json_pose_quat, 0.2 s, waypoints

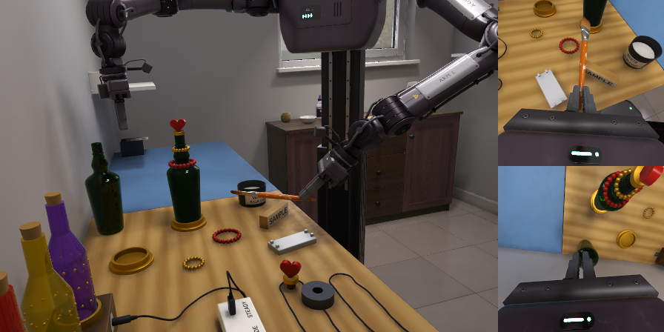R 498 -445 286, -2 2 -100, 56 83 1, 6. L 369 24 98, 25 -65 -72, -94 -34 -1, 7. Base. Camera 1203 327 429, -84 -47 -27, -47 88 -6
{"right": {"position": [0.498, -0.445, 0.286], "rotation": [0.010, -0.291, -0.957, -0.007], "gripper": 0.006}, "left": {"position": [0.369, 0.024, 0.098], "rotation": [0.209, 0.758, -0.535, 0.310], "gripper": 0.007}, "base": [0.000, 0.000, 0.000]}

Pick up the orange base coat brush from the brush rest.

{"right": {"position": [0.542, -0.460, 0.289], "rotation": [0.012, -0.340, -0.940, -0.003], "gripper": 0.046}, "left": {"position": [0.336, -0.008, 0.102], "rotation": [0.253, 0.760, -0.528, 0.281], "gripper": 0.000}}
